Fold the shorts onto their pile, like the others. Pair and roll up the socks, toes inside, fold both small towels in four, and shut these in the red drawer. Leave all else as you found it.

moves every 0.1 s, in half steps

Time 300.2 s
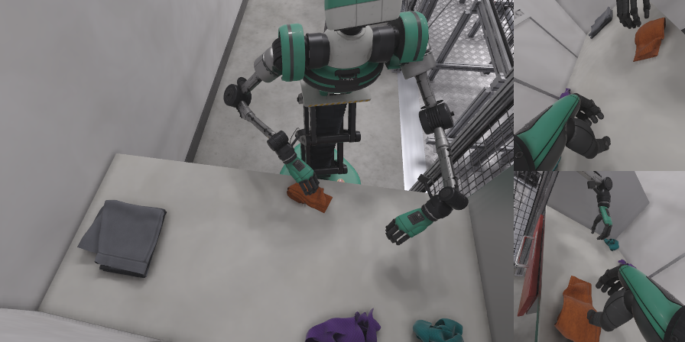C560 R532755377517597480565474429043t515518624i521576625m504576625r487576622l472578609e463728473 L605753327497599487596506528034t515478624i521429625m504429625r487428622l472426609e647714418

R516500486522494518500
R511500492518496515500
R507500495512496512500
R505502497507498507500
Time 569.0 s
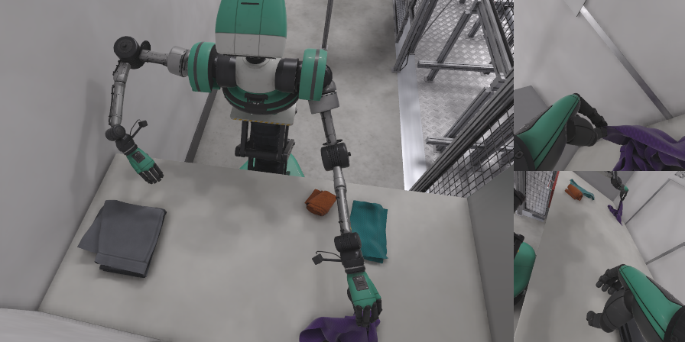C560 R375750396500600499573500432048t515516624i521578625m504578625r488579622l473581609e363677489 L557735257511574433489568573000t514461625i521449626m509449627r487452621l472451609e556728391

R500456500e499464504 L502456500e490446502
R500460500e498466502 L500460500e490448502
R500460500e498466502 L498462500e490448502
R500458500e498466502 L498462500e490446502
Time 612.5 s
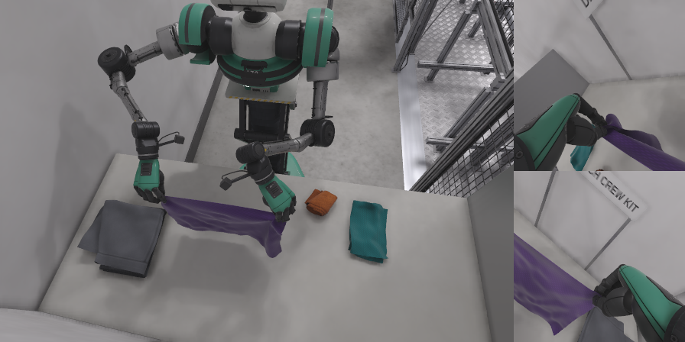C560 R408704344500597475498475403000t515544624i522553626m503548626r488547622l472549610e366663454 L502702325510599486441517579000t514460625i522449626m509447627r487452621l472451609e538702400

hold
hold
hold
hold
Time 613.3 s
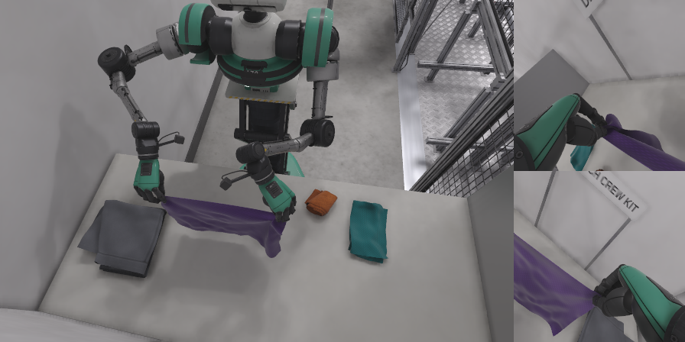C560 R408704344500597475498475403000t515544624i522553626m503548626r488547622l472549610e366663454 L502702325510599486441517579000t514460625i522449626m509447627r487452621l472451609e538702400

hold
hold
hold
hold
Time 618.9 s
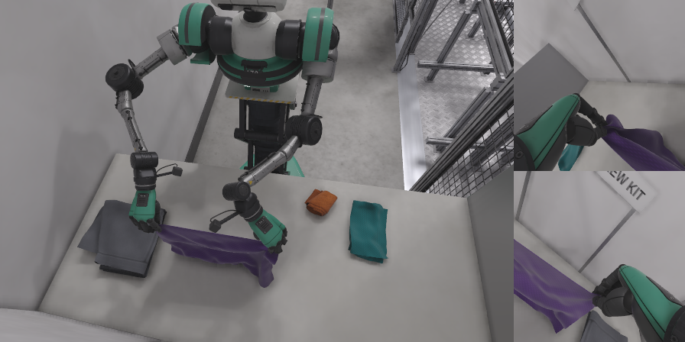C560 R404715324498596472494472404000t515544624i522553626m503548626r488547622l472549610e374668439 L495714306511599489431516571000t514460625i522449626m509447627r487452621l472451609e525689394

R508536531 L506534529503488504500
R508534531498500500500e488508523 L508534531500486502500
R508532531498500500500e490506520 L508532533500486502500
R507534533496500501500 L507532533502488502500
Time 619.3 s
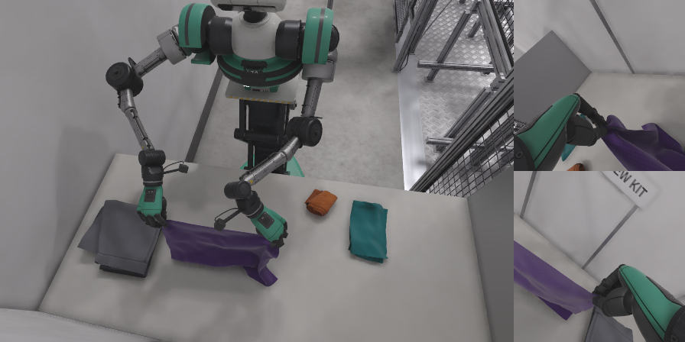C560 R406722330498595470494470405000t515544624i522553626m503548626r488547622l472549610e372671444 L496721312510599491425514564000t514460625i522449626m509447627r487452621l472451609e526695397

R507532533 L507530533502488502500
R507530533498500500500 L507532533502488502500
R507528535498500498500 L507530533502488502500
R507530535 L509528535502486502500
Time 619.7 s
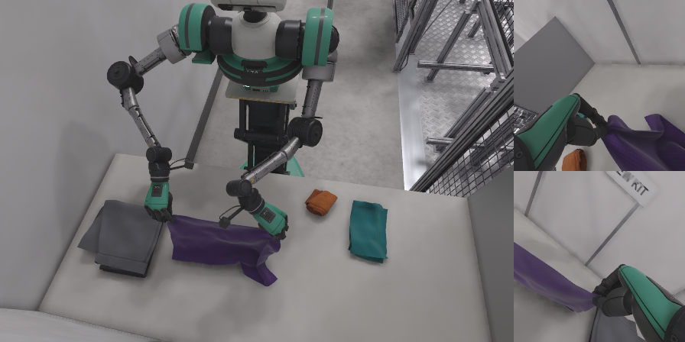C560 R407729337498595468493468406000t515544624i522553626m503548626r488547622l472549610e370673449 L497727319509599493419512558000t514460625i522449626m509447627r487452621l472451609e527700401

R507530537498498500500 L509528535500486502500
R507528537496500501500 L507526535500488502500
R507526537496500501500 L507526537502488502500
R507524537 L508524539502488502500
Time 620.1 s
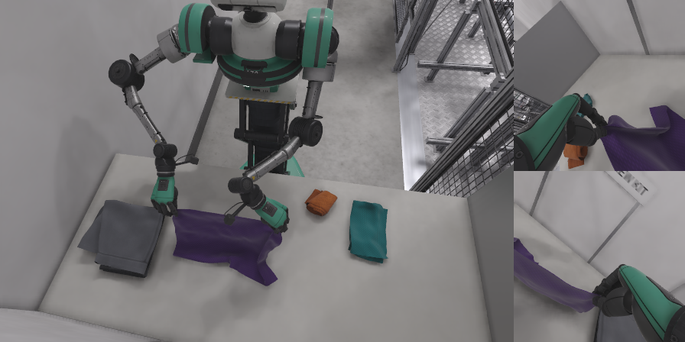C560 R408735345498594466494465406000t515544624i522553626m503548626r488547622l472549610e368676455 L499733326508600495414510550000t514460625i522449626m509447627r487452621l472451609e529706405

R508524539498500500500 L508524539502488502500
R508522539496500501500 L507522537502488502500
R509520537 L507520535502490502500e494524530
R506516531498500500500 L506516531502490502500e483524536
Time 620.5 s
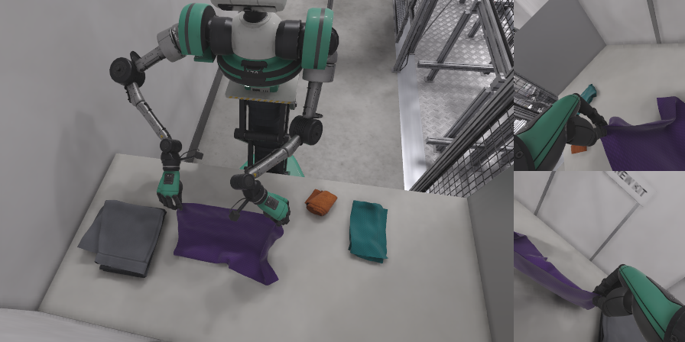C560 R410739352497593463494463407000t515544624i522553626m503548626r488547622l472549610e367677460 L501738334507600496410508543000t514460625i522449626m509447627r487452621l472451609e529710410

R505514526 L505512524500492502500e480518532
R503508518 L503508516e486512523
R502504510 L502504510500498500500
R500502502500500500500
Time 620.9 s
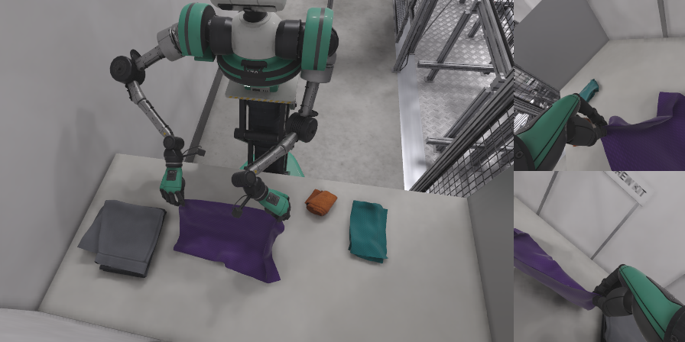C560 R411741356497593463494463407000t515544624i522553626m503548626r488547622l472549610e367677463 L501740338506600497409507540000t514460625i522449626m509447627r487452621l472451609e526713416

hold
hold
hold
hold
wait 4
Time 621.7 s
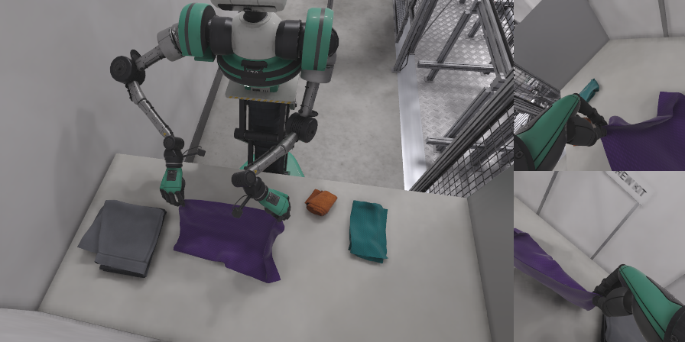C560 R411741356497593463494463407000t515544624i522553626m503548626r488547622l472549610e367677462 L501740338507600497408507540000t514460625i522449626m509447627r487452621l472451609e526713416

R502504508498500500500 L501504506500498500500
R503510516 L503510514500496500500
R505518526498500498500 L507518525500494502500e497516525
R506522531496500499500 L508522531500494502500e497520535
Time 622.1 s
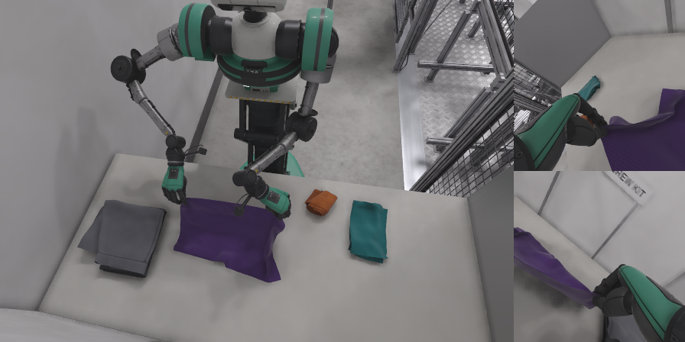C560 R412744360498592462494462408000t515544624i522553626m503548626r488547622l472549610e367678464 L503742341506600498407506537000t514460625i522449626m509447627r487452621l472451609e526715418

R507526537496500501500 L509526535500494502500e499520537
R505526536496500501500 L509526535500494502500e501518535
R505526536496500501500 L509526535500492502500e500518533
R507526535 L508526533502492502500e502516530
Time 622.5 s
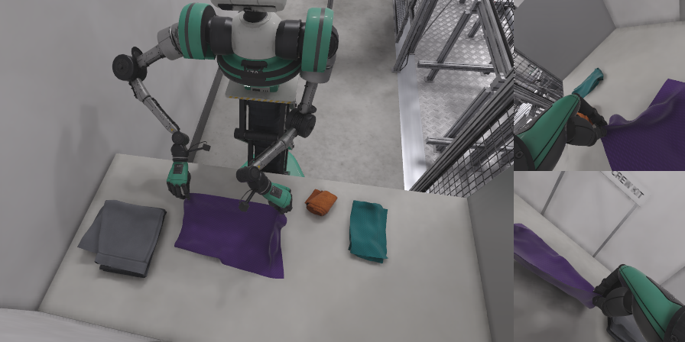C560 R413749367497591459494459409000t515544624i522553626m503547626r488547622l472549610e366679469 L504748349504600498405505532000t513460625i522449626m509447627r487452621l472451609e526719426

R509526535496500501500 L508526533502492500500e504514530
R507526533 L508524533500494500500e504512532
R507526535496500499500 L509524535500494502500
R507526535 L509526535500492502500
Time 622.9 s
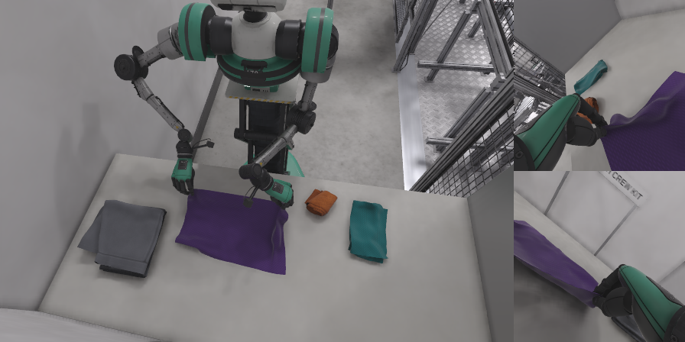C560 R414755374498590456494456410000t515544624i522553626m503547626r488547622l472549610e367681472 L506753355503600499404504528000t513460625i522449626m509447627r487452621l472451609e527722432

R507526535496500501500 L509526535502494502500
R507526535496500501500 L509526535502496502500
R507526535496500501500e502504508 L509524535500496502500e518512527
R507526535496500501500 L509526535500496502500e521512524
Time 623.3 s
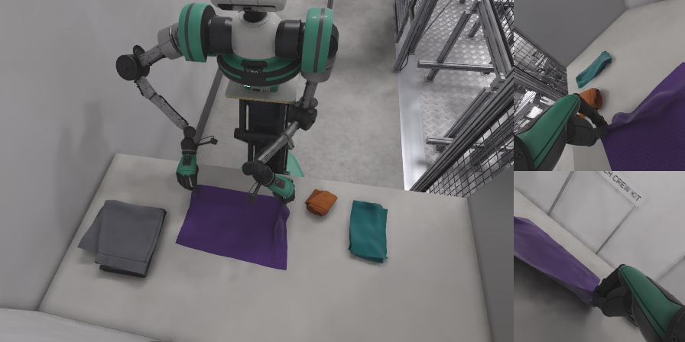C560 R416760382497589454495454411000t515544624i522553626m503547626r488547622l472549610e367682474 L508759363502600499403502525000t513460625i522449626m509447627r487452621l472451609e530724438

R507524533496500501500 L508524533500496502500e519510525
R507526535 L508524533500496502500e517508525
R507526535496500499500 L507524535500496502500e519506525
R507526535 L507526535502496502500e521506524
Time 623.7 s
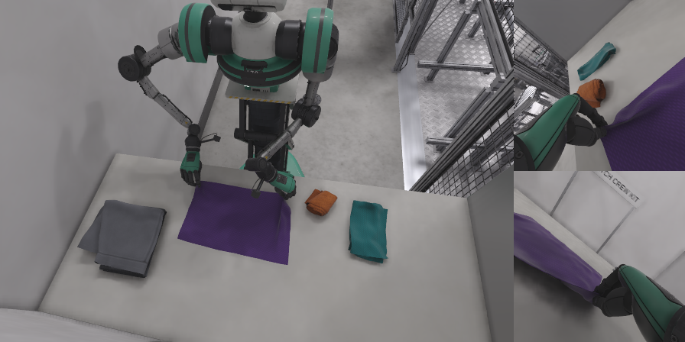C560 R417765389498587451495451413000t515544624i522553626m503547626r488547622l472549610e368684476 L509764370501600500402501522000t513460625i522449626m509447627r487452621l472451609e534726444

R506522531496500501500 L508522531500496502500
R505520527 L507520527500496502500
R504516522498500500500 L504514522
R503510514 L503510514
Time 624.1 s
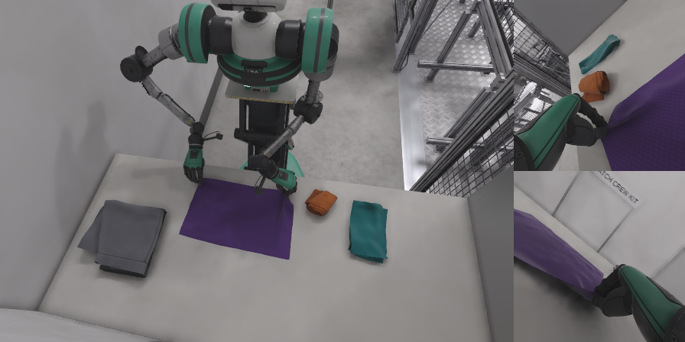C560 R418769394497587450495450414000t515544624i522553626m503547626r488547622l472549610e368685478 L510768375500600500402500520000t513460625i522449626m509447627r487452621l472451609e536727448

R502504508 L502506508
hold
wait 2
R500500502t504531483i497478490m502492495r500502500l500502500 L502498500t506464481i497521490m496513493r500498501l499498500
R501500504t502512493i498494496m501505498r500508500l499507501 L504498501t504484492i499505497m496502496r500491501l498492501
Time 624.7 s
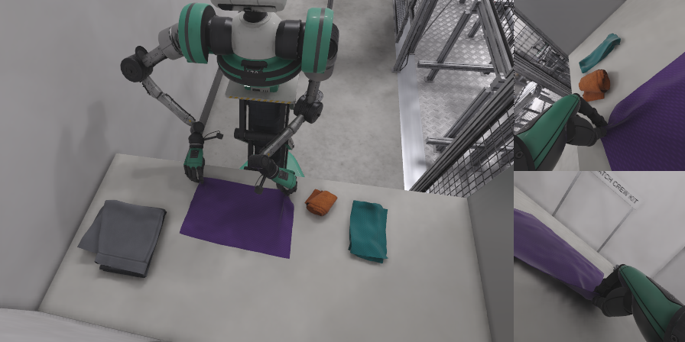C560 R419769395497587450495450414000t515544624i522553626m503547626r488547622l472550609e368686478 L511768375500600500402500520000t513460625i522449626m508447628r487452621l472451609e537727449

R499500506t500487500i499512500m500515500r499517500l499519501 L507500503t502509499i499487500m496487498r499481501l499481501
R499498506t500478501i499517500m500525502r500519500l500520500 L509500502t502518500i499481500m498484498r500480500l500479500
R500496508t501476501i500519499m501521500r500512500l501513499 L510498500t502521501i499481500m498482499l501486499
R500494510t500487501i500510499m501510499r500510500l501507499 L510498500t500513501m499491500r501492499l501493499
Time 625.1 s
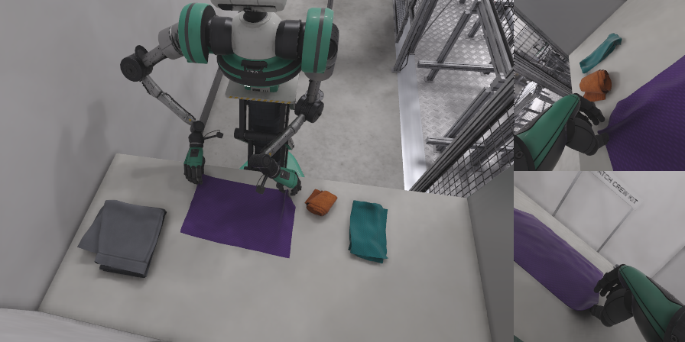C560 R419769396497587450495450414022t515529624i521566626m503567627r487565622l471568610e368685479 L512768376500600500402500520022t515471624i521435626m505434625r487433622l471431610e538727450

R500492510i500503499l501504499 L510496500t500504500i500497499m499497500l501496500
R500490512t500501500i500499500m500499500 L510496500t500499500
R501490514t500501500 L510494500m500501500
R501488514 L511490502
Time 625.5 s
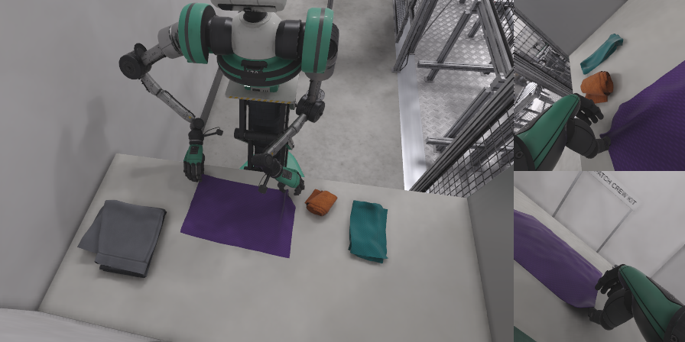C560 R418767398497587450495450414035t515522624i521572625m504572625r487572622l473574609e368683480 L514767376500600500402500520035t515478625i521429625m504428625r488428621l472426610e539727450

R501486514 L508486500
R501486514 L506486499
R502490510 L504492499
hold
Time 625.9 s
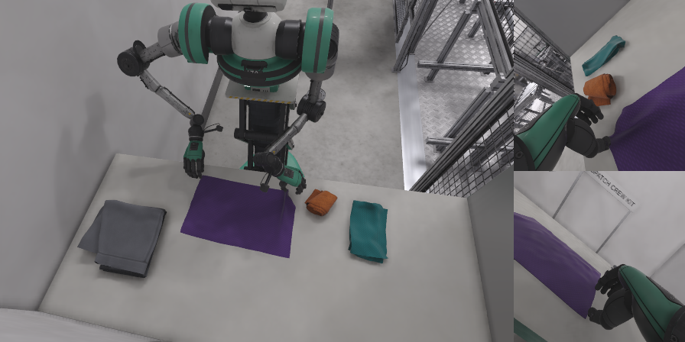C560 R419765401497587450495450414034t515522624i521571625m504572625r487572622l473574609e367681482 L516765376500600500402500520034t515478625i521429625m504429625r488428621l472426610e540728451

hold
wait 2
R502494500t500497500i500503500m500503500r500503500l500504500 L500488498500504500500t500503500i500497500m500497500r500497500l500498500e494500503
R502488500502502500500t500492500i500508500m500508500r500508500l500507500 L499474496500508500500t500508500i500492500m500492500r500492500l500492500e491500508
R500482498504502499500m500507500 L499460496500516500500e493500507
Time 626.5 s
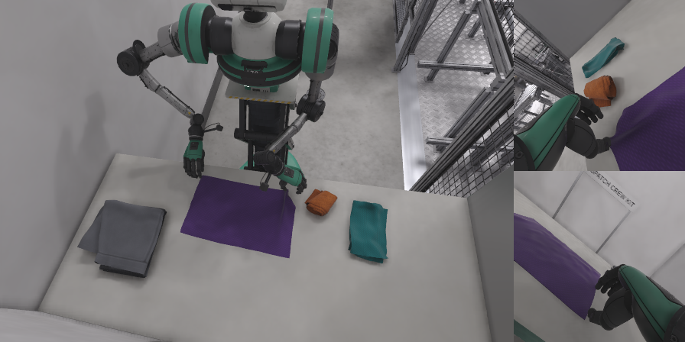C560 R419764401497587451494450413041t515519624i521575625m504575625r487575622l473577609e366680482 L516763376500600500403500523040t515480625i521426625m504425625r488425621l472423610e539728451

R500476498506502499500l500505500 L501452494500522500500e497500507
R502472498508502500500l500502500 L500460492500526500500
R502470498508502500500 L500474490500530500500
R501474496510504500500 L500488490500532500500
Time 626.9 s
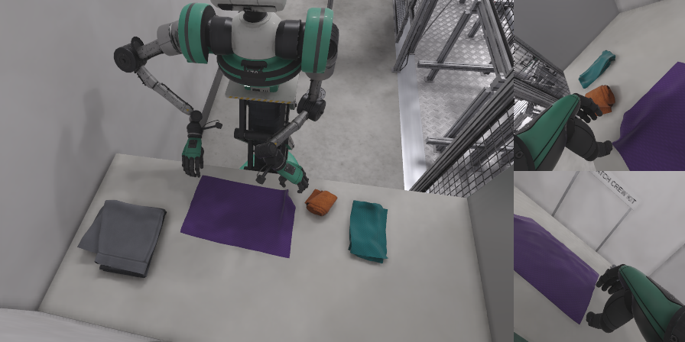C560 R419759401496589455493455411050t515514624i521579625m504579625r487580622l472582609e365677482 L516755374500600500408500540050t515485625i521421625m504421625r488420621l472418610e541728452

R501480496510504500500 L498494488500532500500
R503486495510504498500 L497496486500532500500
R501490494510504498500 L497496486500532500500
R500494490512504498500 L497496486500532500500
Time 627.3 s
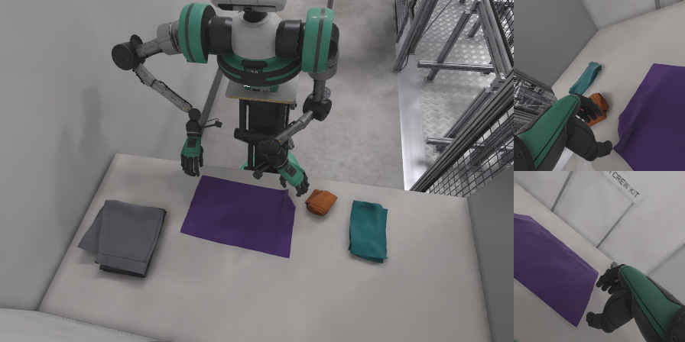C560 R419756400496592462490462408050t515514624i521579625m504579625r487580622l473582609e365675482 L515754371500600500420500560050t515485625i521421625m504421625r488420621l472418610e546728452

R500494488512504498500 L497496484500532500500
R501494485512504498500 L497496482500532500500
R501494484510504498500 L497498482500532502500
R498496480510504498500 L497498482498532502500
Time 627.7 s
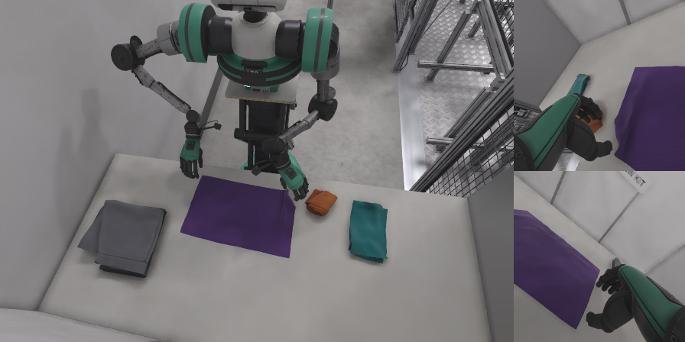C560 R419755397496595470486469406050t515514624i521579625m504579625r487580622l473582609e364675480 L514753368500600500436500577050t515485625i521421625m504421625r488420621l472418610e552727451

R498496478512504498500 L498496480498532500500
R497496476512504498500 L496496480500532500500
R497494472512504500500 L496498478500532500500e532492486
R496496470512504500500 L496500478500532500500e534492485
